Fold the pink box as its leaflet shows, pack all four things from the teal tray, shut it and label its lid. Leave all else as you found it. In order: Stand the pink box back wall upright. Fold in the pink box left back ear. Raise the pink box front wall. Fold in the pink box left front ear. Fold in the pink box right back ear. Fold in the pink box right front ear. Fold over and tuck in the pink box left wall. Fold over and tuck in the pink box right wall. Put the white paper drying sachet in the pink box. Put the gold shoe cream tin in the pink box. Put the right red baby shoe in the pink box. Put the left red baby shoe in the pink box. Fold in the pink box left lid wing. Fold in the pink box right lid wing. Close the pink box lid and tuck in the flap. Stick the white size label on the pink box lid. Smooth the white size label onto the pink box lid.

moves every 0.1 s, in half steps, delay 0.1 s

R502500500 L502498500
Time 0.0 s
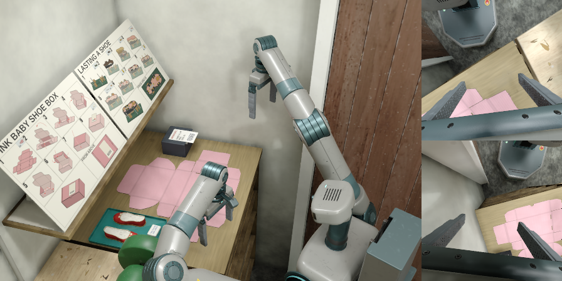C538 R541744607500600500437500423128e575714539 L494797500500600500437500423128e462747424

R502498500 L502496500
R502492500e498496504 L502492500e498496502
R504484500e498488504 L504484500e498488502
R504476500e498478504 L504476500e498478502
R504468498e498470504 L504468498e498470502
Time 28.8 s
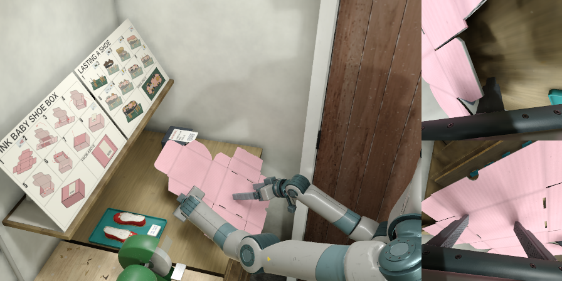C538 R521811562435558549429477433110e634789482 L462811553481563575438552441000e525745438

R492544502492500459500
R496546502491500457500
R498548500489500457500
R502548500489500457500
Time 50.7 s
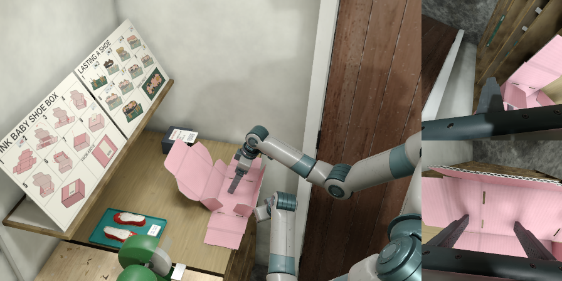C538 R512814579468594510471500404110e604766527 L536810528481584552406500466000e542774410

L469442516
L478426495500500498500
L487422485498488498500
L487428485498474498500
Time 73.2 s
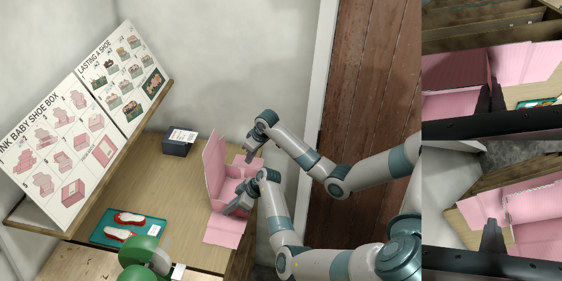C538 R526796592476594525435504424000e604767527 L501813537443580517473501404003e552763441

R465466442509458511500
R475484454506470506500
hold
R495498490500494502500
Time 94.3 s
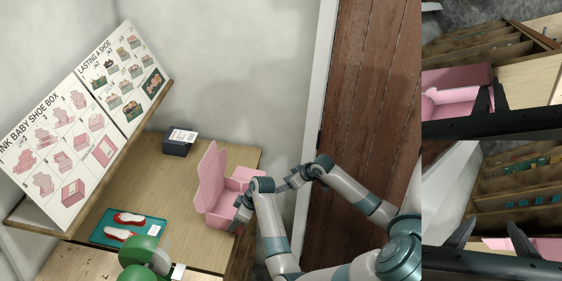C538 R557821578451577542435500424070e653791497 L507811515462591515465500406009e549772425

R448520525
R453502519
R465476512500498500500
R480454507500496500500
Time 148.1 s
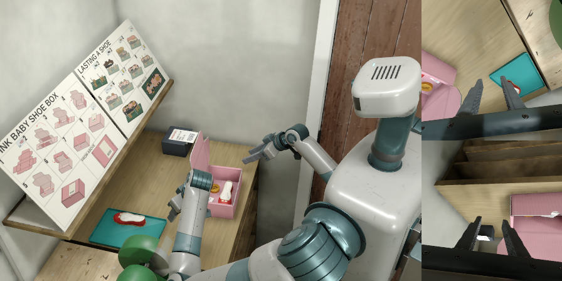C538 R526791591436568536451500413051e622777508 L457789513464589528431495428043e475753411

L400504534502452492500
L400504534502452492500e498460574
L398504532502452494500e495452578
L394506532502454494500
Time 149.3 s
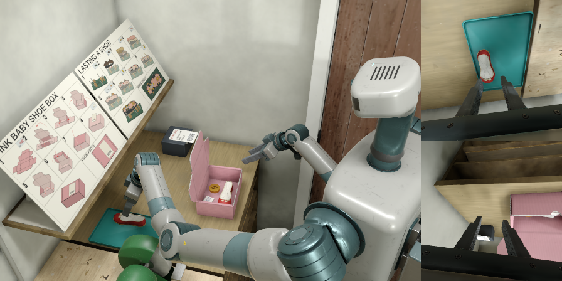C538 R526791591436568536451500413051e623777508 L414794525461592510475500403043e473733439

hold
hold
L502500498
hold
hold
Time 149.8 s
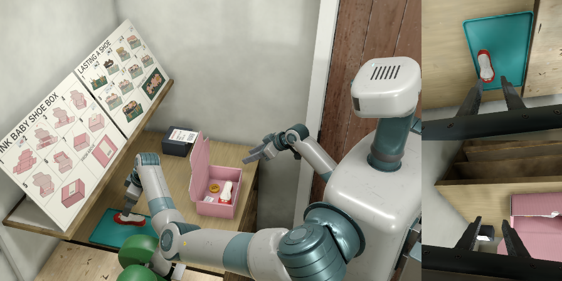C538 R526791591436568536451500413051e622777508 L414794525461591510475500403043e473733439

hold
L491534510500504500521
L485568519
L485584521500504500500
L491570514
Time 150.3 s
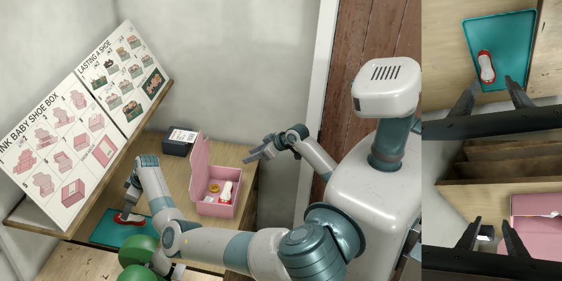C538 R526791591436568536451500413051e622777508 L413799526461592511473500404064e475732442

L496548500
L497532488
L497524482
L495518480
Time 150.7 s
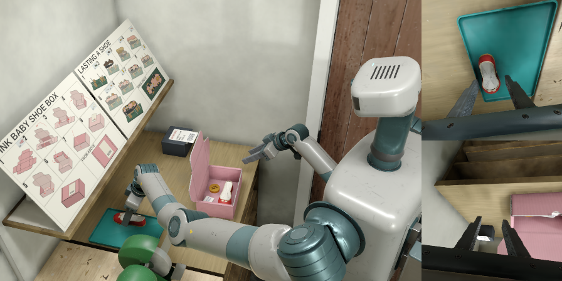C538 R526791591436568536451500413051e622777508 L411809528461592511473500404064e478730447

hold
L499504490
hold
hold
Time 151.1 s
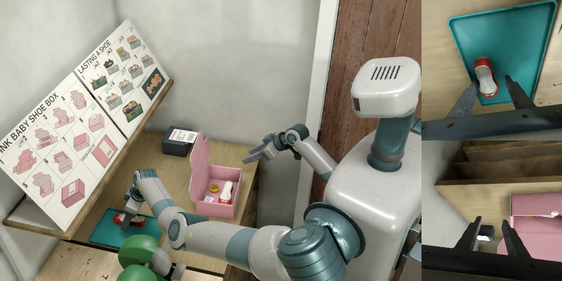C538 R526791591436568536451500413051e622777508 L410812526461592511472500404064e478732446

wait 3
L502496496
L504494496
hold
hold
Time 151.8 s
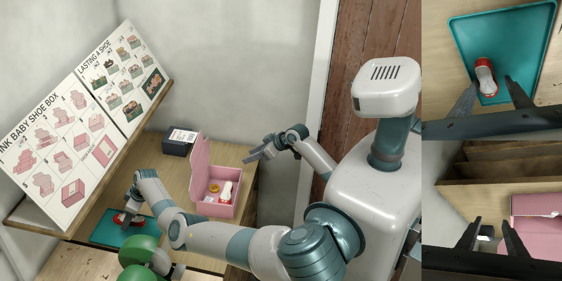C538 R526791591436568536451500413051e622777508 L410812526461592511472500404064e478732446

hold
hold
L502498494500502500492
hold
hold
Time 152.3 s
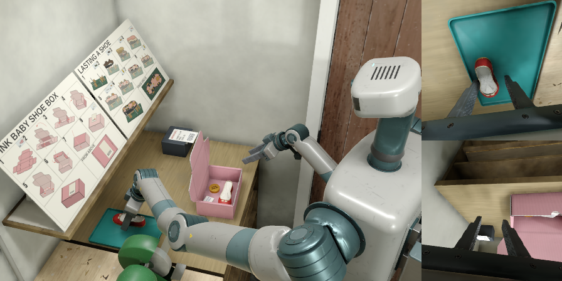C538 R526791591436568536451500413051e622777508 L411812526461591511472500404056e478732445

L500496496500500500492
hold
L502496498500500500492
hold
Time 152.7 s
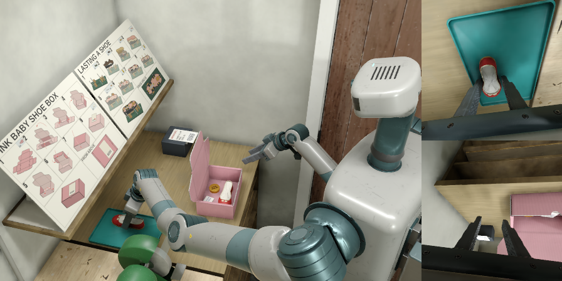C538 R526791591436568536451500413051e622777508 L410812526461592511472500404043e478732445

L502498496500500500492
hold
hold
L502498496500500500492
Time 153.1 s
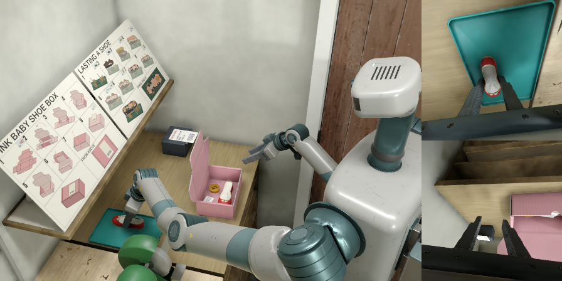C538 R526791591436568536451500413051e622777508 L411812526461591511472500404038e478732445

hold
L504484494500500500492
L506460494
L506434494
L508420492
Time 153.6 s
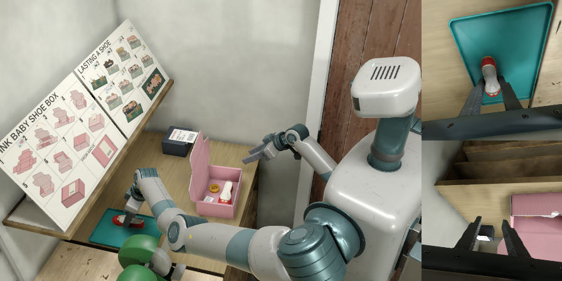C538 R526791591436568536451500413051e622777508 L411810526461591511472499404036e477733444

L508432492e479492483
L506456494
hold
hold
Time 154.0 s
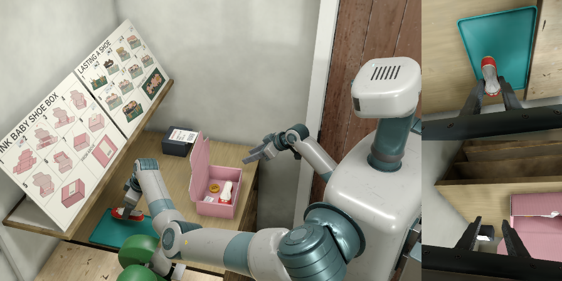C538 R526791591436568536451500413051e623777508 L412799525461591511472499404036e474733440

hold
hold
L535492486500508504500
L570488474500518508500
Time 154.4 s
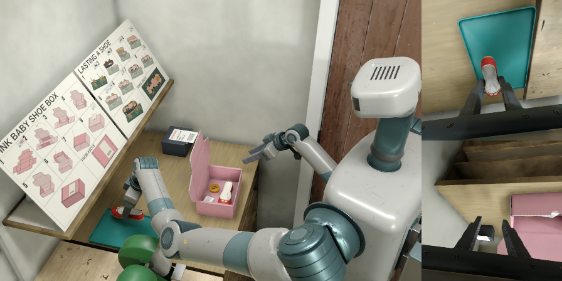C538 R526791591436568536451500413051e622777509 L412798525461592511472499404036e474733440

L602486462497528512500
L619482455497532514500
L629480454495536516500
L635482452495536516500e511554420
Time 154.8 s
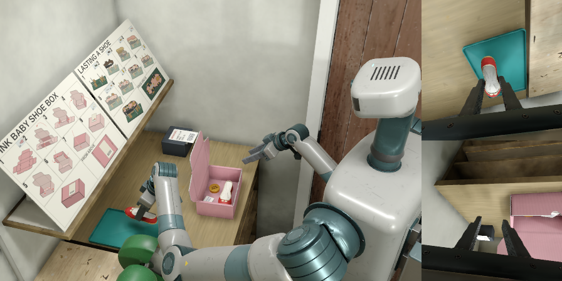C538 R526791591436568536451500413051e623777509 L428796520457589516458496410036e474744427

L635482452495536516500e510544428
L635482452495536514500e510536436
L635482452495538514500e513534445
L635482452495538516500e513528453
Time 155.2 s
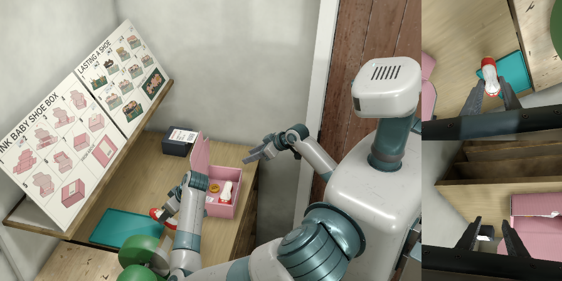C538 R526791591436568536451500413051e622777509 L451793512453585524440489421036e476753414

L637482454495538516500
L637480454495538516500
L630480468493540516500
L621484489493542514500
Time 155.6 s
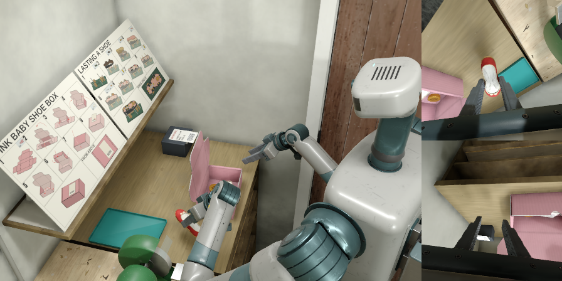C538 R526791591436568536451500413051e622777509 L473790505451581533426481436036e479758406

L599486524493546512500
L573488558492548508500e491480546
L549490591492550506500e482464565
L527494612490550501500
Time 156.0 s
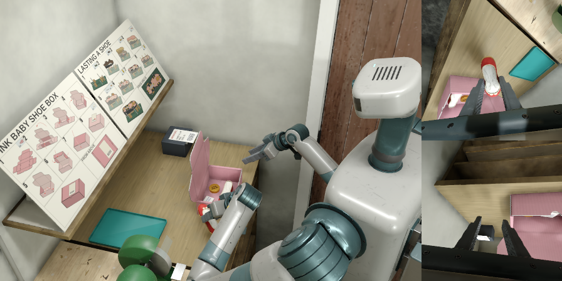C538 R526791591436568536451500413051e622777509 L489788509455579541413473458036e481758408

L519494625490550499500
L512494629490550499500
L512494631492550500500
L512494631492550500500
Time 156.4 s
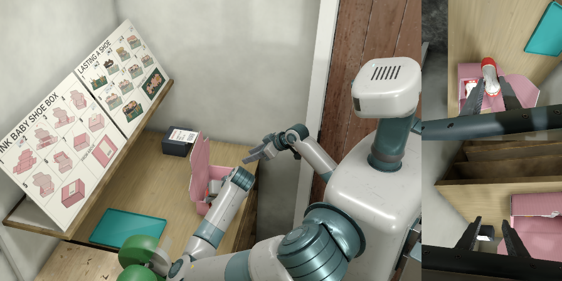C538 R526791591436568536451500413051e622777509 L492787530468582547405471487036e478750422

L508502629492548500500
L507518625492546500500
L500548602494536500500
L494582568498522500500
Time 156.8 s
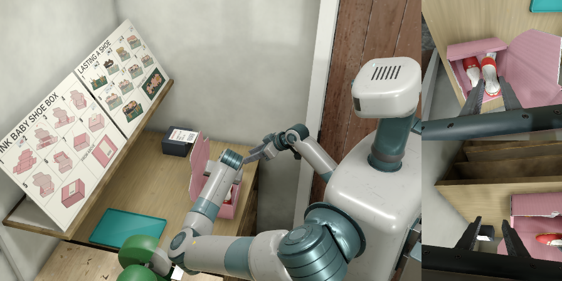C538 R526791591436568536451500413051e622777509 L494789552481585549405471515036e478741437

L490596533
L491588510e528520506
L494560500
hold
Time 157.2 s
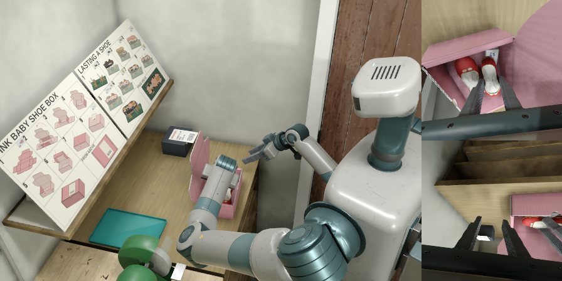C538 R526791591436568536451500413051e622777508 L492804559484585550407471521036e484741442

L500512496500500500500
hold
hold
hold
hold
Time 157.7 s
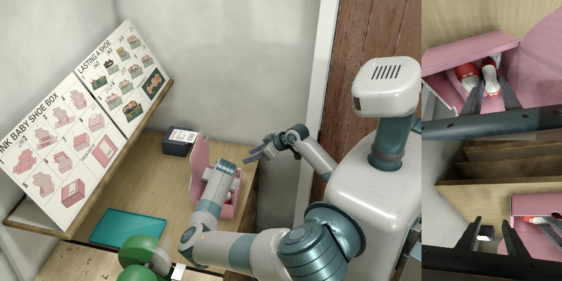C538 R526791591436568536451500413051e622777508 L492807559484585550407471521036e485742442

hold
hold
L500498498
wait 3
R492488498504486494500 L500498498500500500510
R484480499509472488500 L500490496500500500508
R476472501513460485500 L504454494
R476472503513458485500e497466580 L509412488
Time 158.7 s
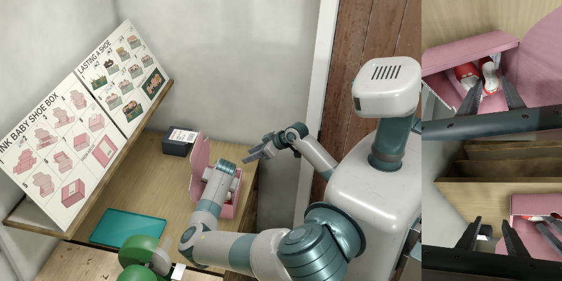C538 R525789591436569533456503410051e623776512 L492806559484585550407471521044e485742442

R474470500513458485500e491462578 L516382475500500498500
R476470499511458485500e488460575 L521378453500500496500
R474468498511456485500e485456577 L524392425499498490500
R476468501513456485500 L526412401497498486500
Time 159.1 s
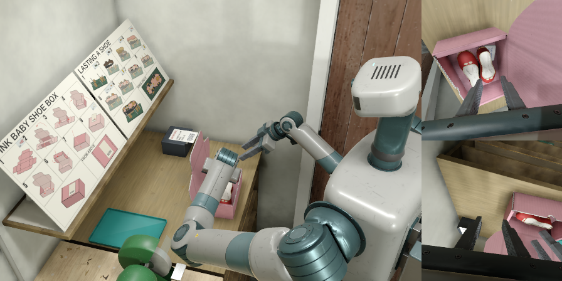C538 R520785592436573523480513403051e623770525 L494791556485585550406471521044e479738441

R476468501513458485500 L513428385495498480500
R474470500513458485500 L495436379493496476500
R474470500513458485500 L467442384494496472500
R476470501513458485500 L444448393492496467500
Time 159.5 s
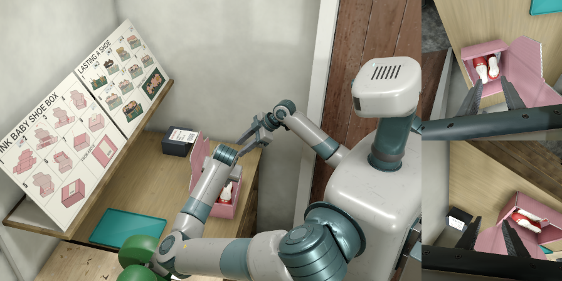C538 R516781592438578512506521402051e620762537 L497777539493587548404481520044e470738430

R476468501513458485500 L422454403492494465500
R476468503511458485500 L407458416492494467500
R474468502511458485500 L391470447494496474500
R474470502513458485500 L387484477497498484500
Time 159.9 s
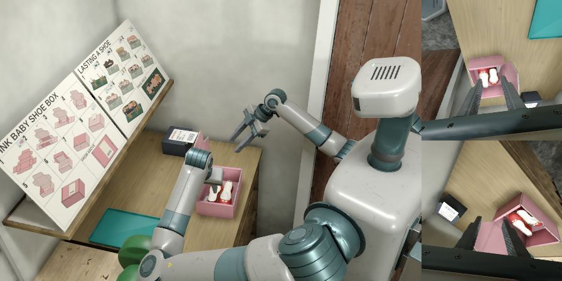C538 R512776593444583504532526409051e615754547 L485769523508589544401500517044e460735414

R476470501513458483500 L414494497
R476470501513458483500
R476468501513458485500 L486498499
R476468501513458485500
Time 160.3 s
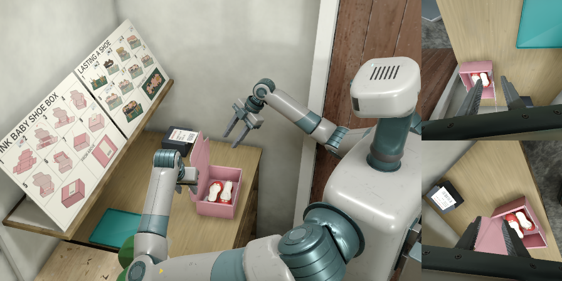C538 R507771594452588497556527422051e607744554 L470767521514589543402508516044e456731410

R476470501513458485500
R476470501513458485500 L502498498500500500500
R474470500511458485500
R476470501513458485500
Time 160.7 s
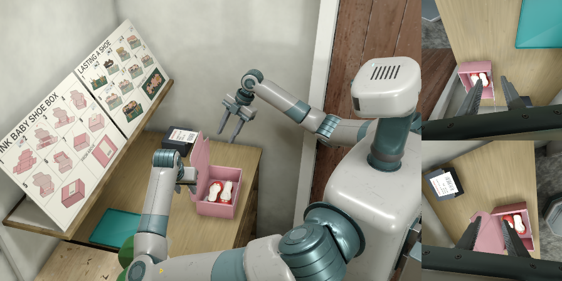C538 R503767594462592493575527440051e598735559 L470767521514589543402507516044e456731410

R474468502513458485500
R478470501513460485500
R484476501509472488500
L500498496
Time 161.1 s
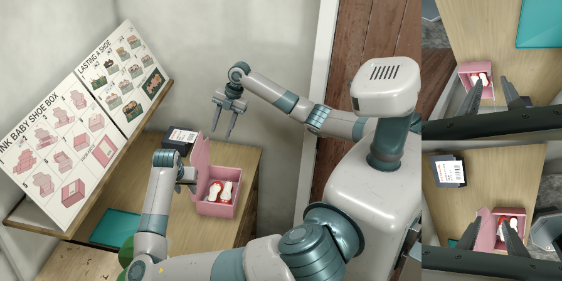C538 R498762595472596491590522462051e588725562 L470767521514589543402507516044e456731410

hold
hold
hold
hold
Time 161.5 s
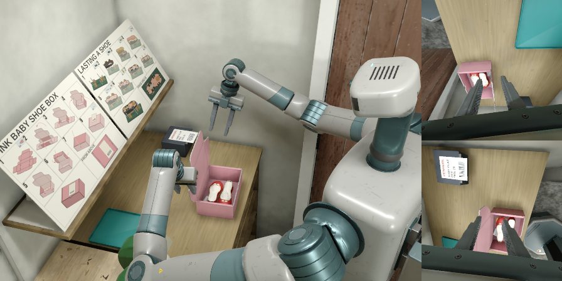C538 R497761595476597491593520468051e585722563 L470767521514589543402507516044e456731410

R500498496
R502500494 L502500498
hold
hold
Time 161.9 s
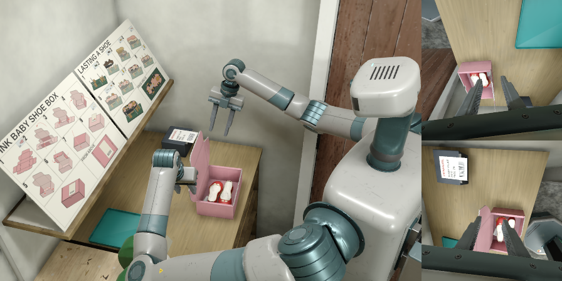C538 R497761595476597491593520468051e585722563 L470767521514589543402507516044e456731410

hold
hold
L501526512500506500506
L502552526502512498500
L506572536502512498500
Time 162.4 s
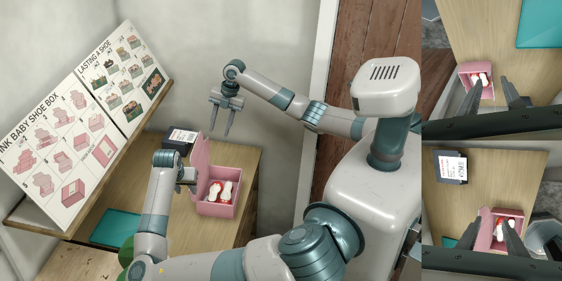C538 R497761595476597491593520468051e586723563 L470768521514589543402507517050e456731410

L508568533500508500500
L509546523
hold
hold
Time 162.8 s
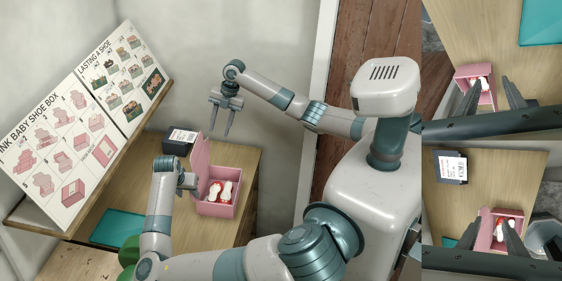C538 R497761595476597491593520468051e586723563 L471780527517589542403508523050e460735414

hold
hold
hold
R498506498500502500500 L500498498502500500460
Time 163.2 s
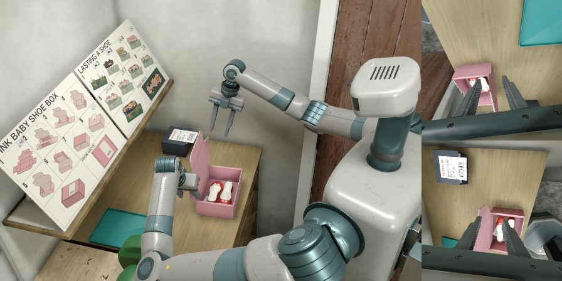C538 R497761595476597491593520468051e586723563 L471780527517589542403508523050e461735415

R496512498498504502500 L500498498502500500460
R496512498 L500498496500500500470
L502498496500498502500
R500500498500502500500 L512498495502488508500
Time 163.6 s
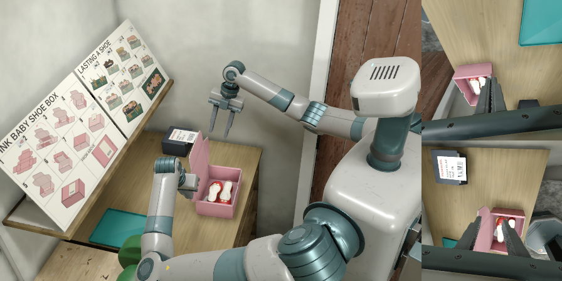C538 R497763595475596491592521467051e585724562 L471780527517589543403508523002e461735414

L522498493503476516500e506512496
R502496496 L530500494503466520500
L534502494505462522500
L534504496507462522500
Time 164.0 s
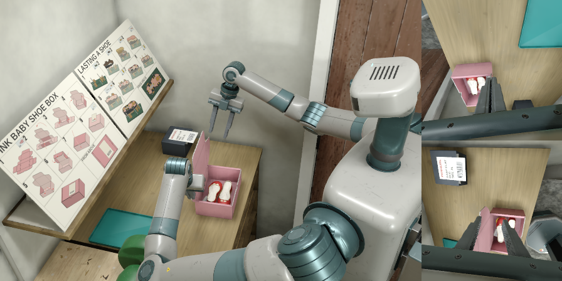C538 R497763595475596491592520466051e585724562 L473780527506589545401500512002e461737413

L534504496509462525500
L534506498509462523500
R498504498 L532508498509464521500
R492526494 L524504499507474514500
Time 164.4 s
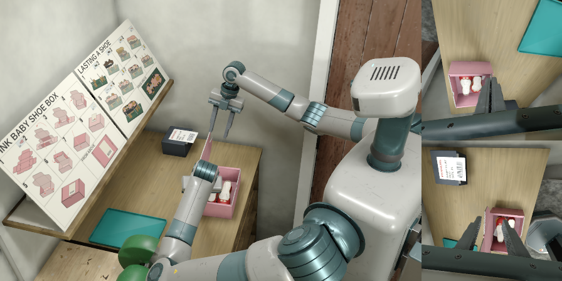C538 R497763595475596491592520466051e585724562 L479781526483586548402487489002e467743415

R486554491
R481576489 L504500498
R479582489
R485558491
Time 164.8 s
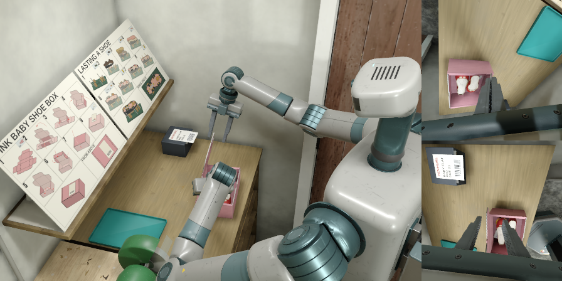C538 R495770594475596491592520466051e584726560 L482782526472583548404481477002e471747417

hold
R500506498
hold
hold
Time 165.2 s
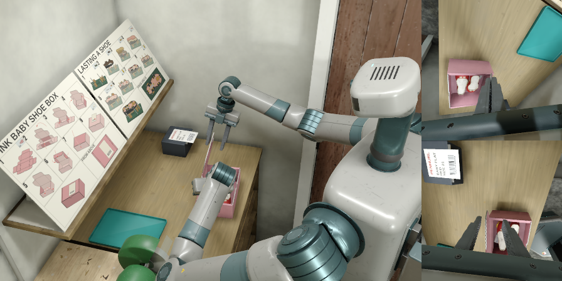C538 R493778594475596491592520466051e583728558 L482782526472584548404481477002e471747417

hold
R500498496500500500460
R500498496500500500460
R500498496500500500460
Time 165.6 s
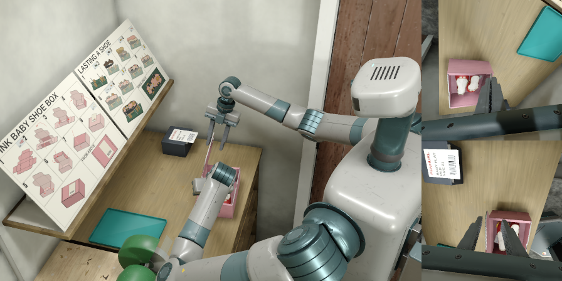C538 R493778594475596491592520466030e583728558 L482782526472583548404481477002e471747417

R500496496500500500485
R502498496
hold
hold
hold
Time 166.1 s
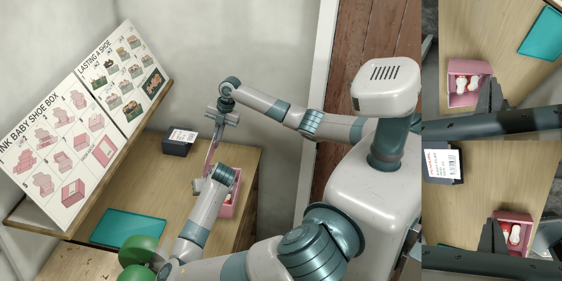C538 R493778594475596491592521466002e583729558 L482782526472583548404481478002e471747417

Le494490504
Le482476505
Le472464506
R502498496500502500500 L500500498500498500500e469462508
R506498494498514500500 L504500498502488500500e489480515
